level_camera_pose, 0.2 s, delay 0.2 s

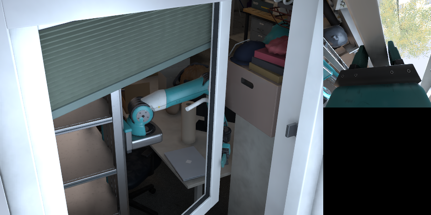R 232 1040 1477, -31 22 -92, 94 -8 -34, 52. Camera 2189, -1 46 89, 100 2 0
R558760619469522408594492466052

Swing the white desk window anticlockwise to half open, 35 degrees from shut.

R554760622472522407595491469042
